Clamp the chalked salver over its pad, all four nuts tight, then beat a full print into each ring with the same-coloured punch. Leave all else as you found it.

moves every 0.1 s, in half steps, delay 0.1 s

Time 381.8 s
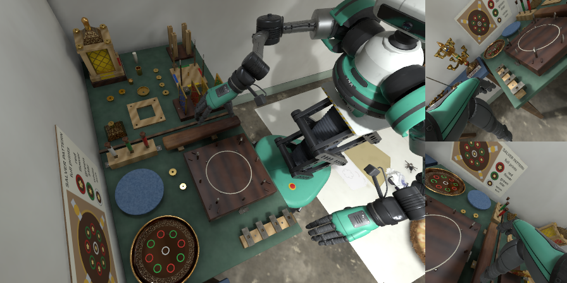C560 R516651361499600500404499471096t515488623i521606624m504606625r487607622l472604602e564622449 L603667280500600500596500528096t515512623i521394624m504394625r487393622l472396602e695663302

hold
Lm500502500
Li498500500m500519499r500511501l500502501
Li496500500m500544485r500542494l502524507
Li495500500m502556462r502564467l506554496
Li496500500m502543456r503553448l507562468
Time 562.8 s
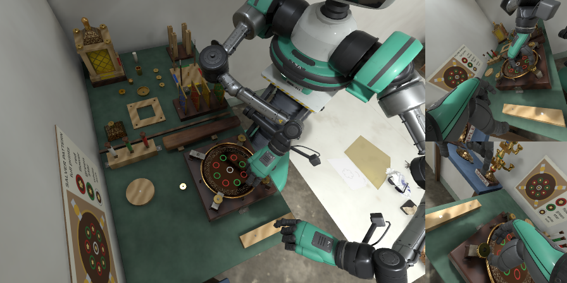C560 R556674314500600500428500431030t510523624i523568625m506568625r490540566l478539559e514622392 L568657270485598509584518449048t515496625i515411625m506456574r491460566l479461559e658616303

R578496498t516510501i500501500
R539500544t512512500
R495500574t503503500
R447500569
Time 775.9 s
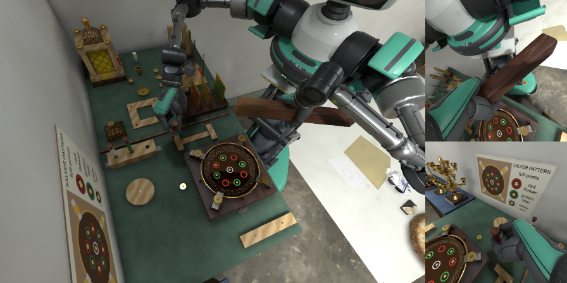C560 R485650348542584467429508430000t521553619i524564624m504536606r490538559l479538555e486611467 L572629341499596471482471406000t517447619i520438624m504445623r488445620l473436609e634601297

R430498509504514501500
R405510514508518502500
R401528515507520504500
R412548512505518504500
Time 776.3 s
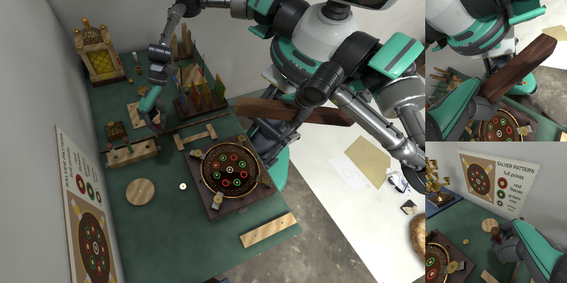C560 R470651349538586466422510438000t521553619i524564624m504536606r490538559l479538555e486610466 L572629341499596471482471406000t517447619i520438624m504445623r488445620l473436609e634601297

R434566510505514504500 L502498501
R458568508504508501500e500512487
R480552504
R493528502499502502500
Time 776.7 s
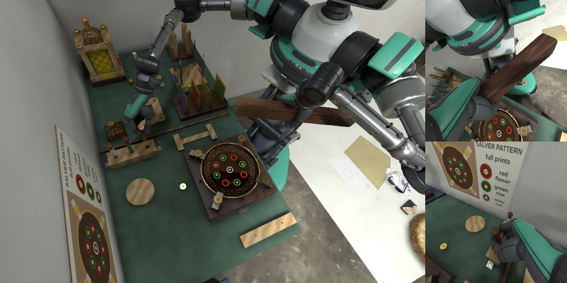C560 R457664351534587466417511445000t521553619i524564624m504536606r490538559l479538555e486613463 L572630341499596471482471406000t517447619i520438624m504445623r488445620l473436609e635601297

R500514500
R500502500
hold
hold
R501498503496500499500
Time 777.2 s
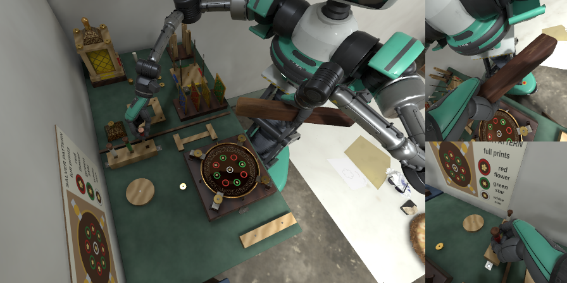C560 R456667351533588465417510445000t521552619i524564624m504536606r490538559l479538555e486614463 L572630341499596471482471406000t517447619i520438624m504445623r488445620l473436609e635601297

R501498503493500496500
R501500503488502490500
R499500504484502484500
R498502506480502483500
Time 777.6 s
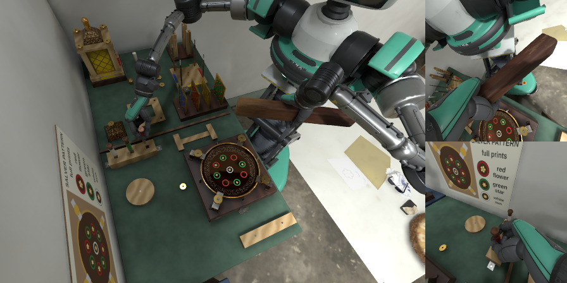C560 R457667351537584460417511445000t521552619i524564624m504536606r490538559l479538555e486614464 L572630341499596471482471406000t517447619i520438624m504445623r488445620l473436609e635601297

R498500506480502485500
R501500503483502488500
R499498502490500493500
R499500502495500496500
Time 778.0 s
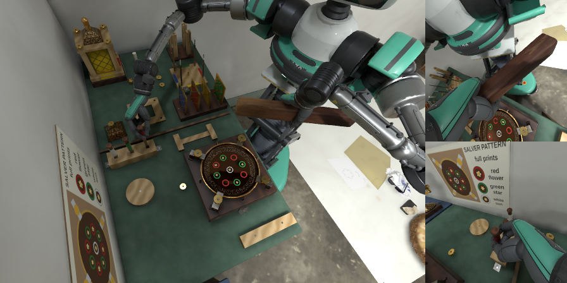C560 R457666351545574450418512445000t521552619i524564624m504536606r490538559l479538555e487616467 L572630341499596471482471406000t517447619i520438624m504445623r488445620l473436609e635601297

hold
hold
hold
R502500501
R502504501
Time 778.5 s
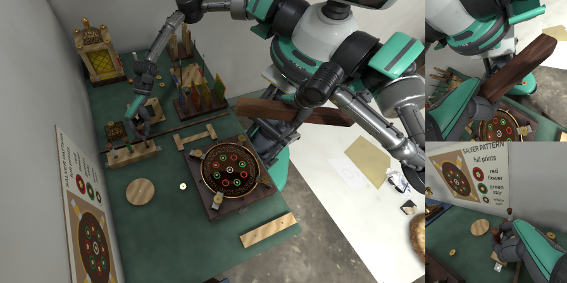C560 R457667351545573449418512445000t521552619i524564624m504536606r490538559l479538555e488617467 L572630341499596471482471406000t517447619i520438624m504445623r488445620l473436609e635601297

R502508501
R502508501
R500506500
R500506500
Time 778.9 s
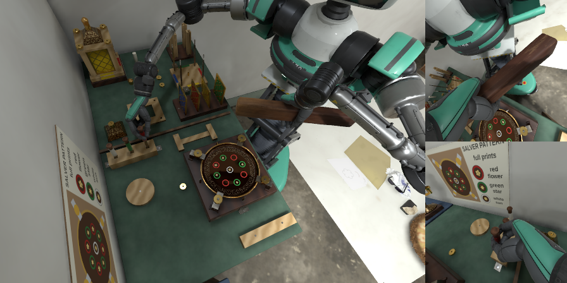C560 R457668351545573449418512445000t521552619i524564624m504536606r490538559l479538555e488617467 L572630341499596471482471406000t517447619i520438624m504445623r488445620l473436609e635601297

R500504500
R502504501
R502504501
R501506503
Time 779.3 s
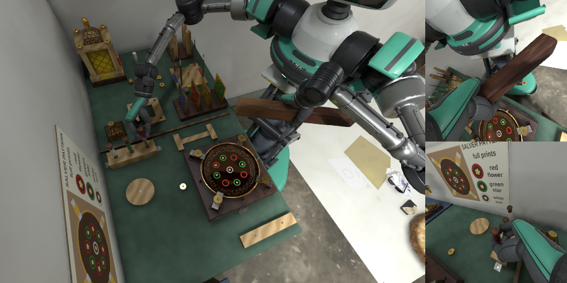C560 R457669351545573449418512445000t521552619i524564624m504536606r490538559l479538555e488618467 L572630341499596471482471406000t517447619i520438624m504445623r488445620l473436609e635601297

R499506502
R500508500
R500510500
R502510501
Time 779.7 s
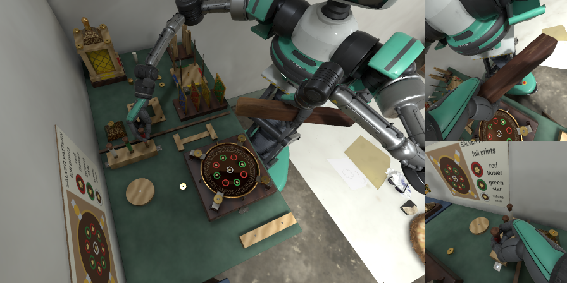C560 R457671351545573449418512445000t521552619i524564624m504536606r490538559l479538555e488618467 L572630341499596471482471406000t517447619i520438624m504445623r488445620l473436609e635601297

R502510501
R502510501
R499512502
R499510502
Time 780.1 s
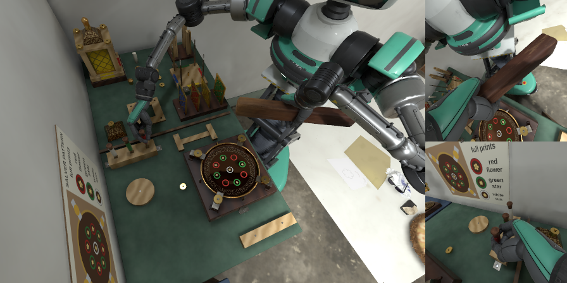C560 R457674351545573449418512445000t521552619i524564624m504536606r490538559l479538555e488619466 L572630341499596471482471406000t517447619i520438624m504445623r488445620l473436609e635601297

R500510500
R500510500
R500510500
R499508502
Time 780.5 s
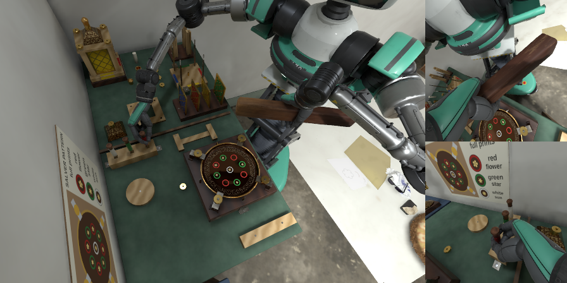C560 R457676351545573449418512444000t521552619i524564624m504536606r490538559l479538555e488620466 L572630341499596471482471406000t517447619i520438624m504445623r488445620l473436609e635601297

hold
hold
hold
Rt499486504i500506500m501506505
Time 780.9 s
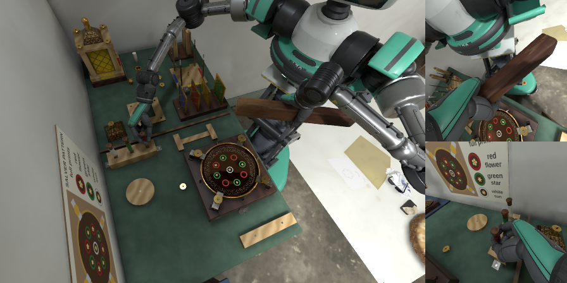C560 R457677351545573449418512445000t521552619i524564624m504536606r490538559l479538555e488621466 L572630341499596471482471406000t517447619i520438624m504445623r488445620l473436609e635601297

R502498501t502485503i500506499m501509507
R502498501t505484503i499506499m500509508
Rt501484502i499506499m499509507
Rt498487501i499506498
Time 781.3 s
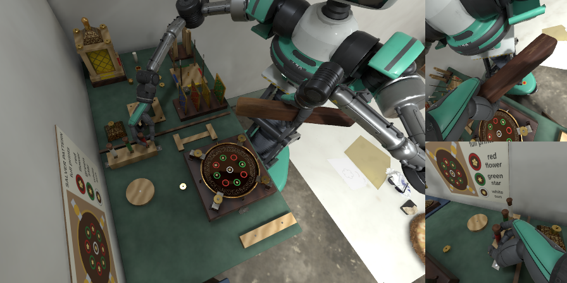C560 R457677351545573449418512445004t524538622i525573623m505541611r490538559l479538555e488620466 L572630341499596471482471406000t517447619i520438624m504445623r488445620l473436609e635601297

Rt496492501i501506499m499506503
Ri502504499m500502499
Rt499500500i503500500m500497495
Ri502496502m500493493
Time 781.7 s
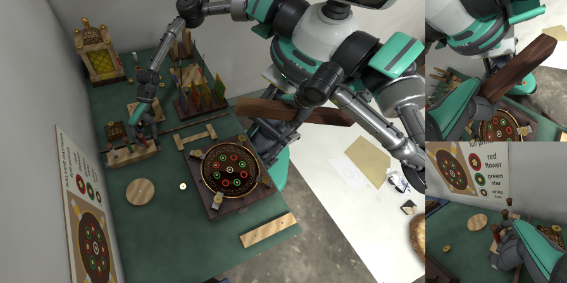C560 R457677351545573449418512445020t520528623i526580622m505545613r490538559l479538555e488620466 L572630341499596471482471406000t517447619i520438624m504445623r488445620l473436609e635601297

Ri500495502m500492493
Rt499499501i498497502m500494497
Rt499497501i496498501m500500501
Rt498496502i496499501m500503504
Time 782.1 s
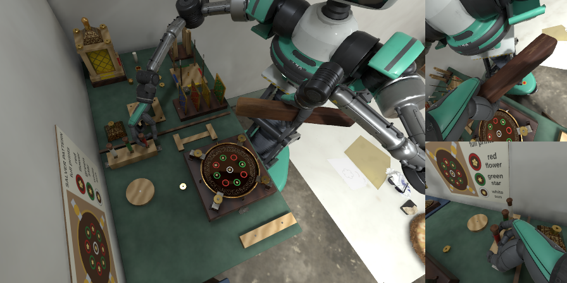C560 R457677351545573449418512445014t520528623i526576624m505536606r490538559l479538555e488620466 L572630341499596471482471406000t517447619i520438624m504445623r488445620l473436609e635601297

Rt498496501i496499501
hold
Ri497499500m500503502
Rt500499500i497497500m500504503
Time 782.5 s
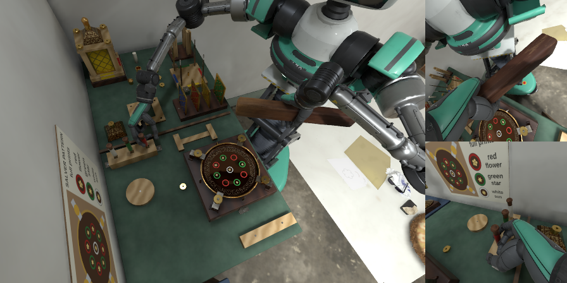C560 R457677351545573449418512445020t518523624i522576626m505539609r490538559l479538555e488620466 L572630341499596471482471406000t517447619i520438624m504445623r488445620l473436609e635601297

Ri498496499m500504504
Ri499494499m500504504
Ri501494498
Ri502494498m499502501
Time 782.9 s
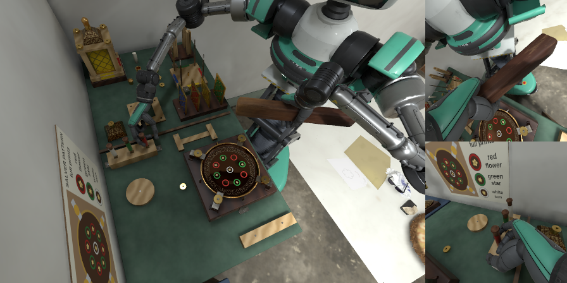C560 R457677351545573449418512445020t518523624i520575625m505541611r490538559l479538555e488620466 L572630341499596471482471406000t517447619i520438624m504445623r488445620l473436609e635601297

Ri503495499m500501500
R496494505i502497500m500500498
R489488513i501500501m500500498
R478480524497500501500i499502501m500499497 Lt503485492i500513496l500502500
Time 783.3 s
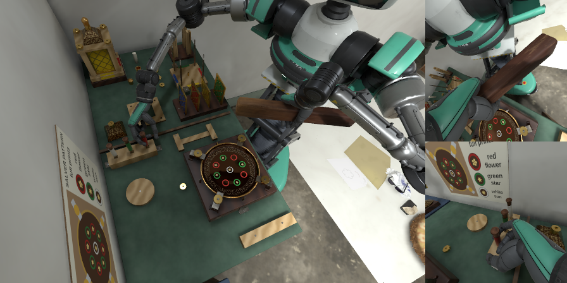C560 R456677352545573449418512445019t518523624i523572624m506541610r490538559l479538555e488620466 L572630341499596471482471406000t517447619i520438624m504445623r488445620l473436609e635601297

R469478530497500503500i497504501m500498498
R470482522491500508500i496505501m500499500
R477490512488500513500i498502500m500500501
R485496501488500511500m500501502
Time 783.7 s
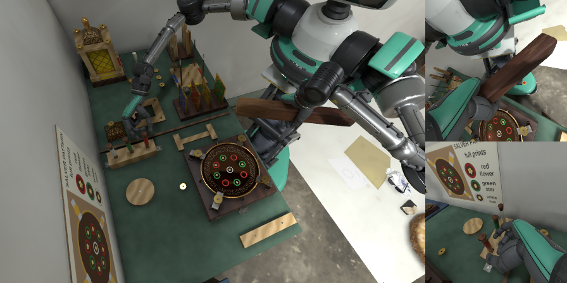C560 R451673356543572446417507444021t518523624i520577626m506539608r490538559l479538555e489619469 L572630341499596471482471406000t517447619i521438624m504445623r488445620l472436609e635601297

R492498499491500508500i501498499
Ri501499500
Rt500499500
hold
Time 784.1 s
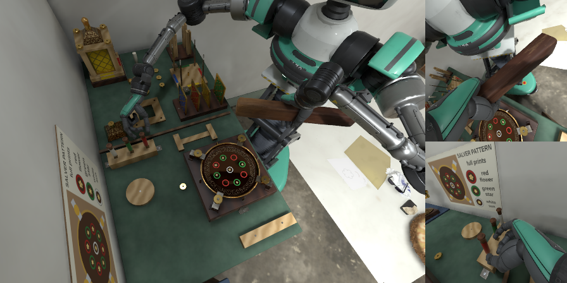C560 R449673356539572442417500444020t518523624i521575625m506540610r490538559l479538555e489620471 L572630341499596471482471406000t517447619i521438624m504445623r488445620l472436609e635601297

hold
hold
hold
hold
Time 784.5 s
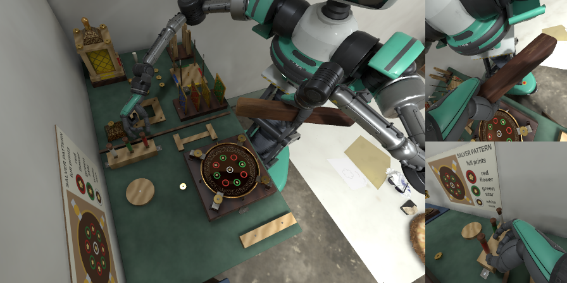C560 R449673356539571442417500444021t518522624i521575625m506540610r490538559l479538555e489620471 L572630341499596471482471406000t517447619i521438624m504445623r488445620l472436609e635601297

hold
hold
R506504489
R513512479e494500486
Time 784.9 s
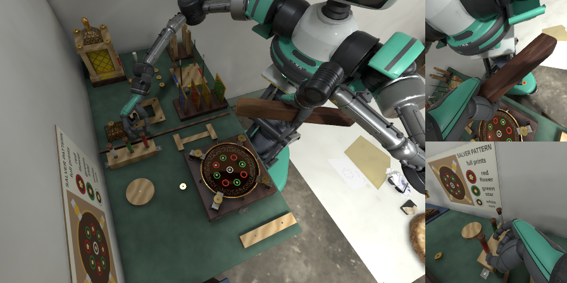C560 R449673356539571442417500444021t518522624i521575625m506540610r490538559l479538555e489620471 L572630341499596471482471406000t517447619i521438624m504445623r488445620l472436609e635601297

R517516474
R514514475 Ll501502500
R511510478 L500496500500500500500
R509508486
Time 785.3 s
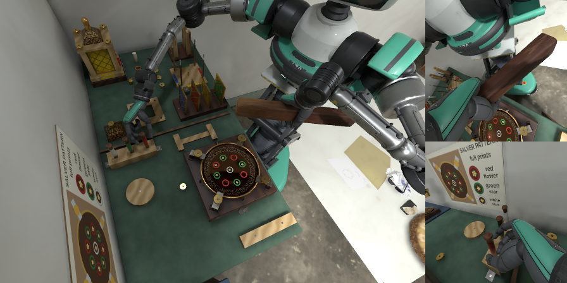C560 R452676350539571442417500444021t518522624i521575625m506540610r490538559l479538555e489621467 L572630341499596471482471406000t517447619i521438624m504445623r488445620l473436609e635601297

L501496503
hold
hold
hold
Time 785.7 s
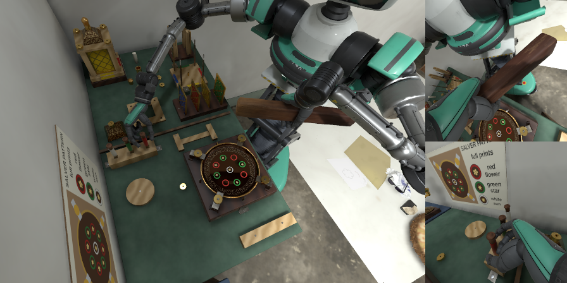C560 R452677349539571442417500444021t518522624i521575625m506540610r490538559l479538555e488621466 L572630341499596471482471406000t517447619i521438624m504445623r488445620l473436609e634601297

Rt500513500i501494501
Rt499513500i501487497
Rt499514500i501487497
Rt501513499i500487497
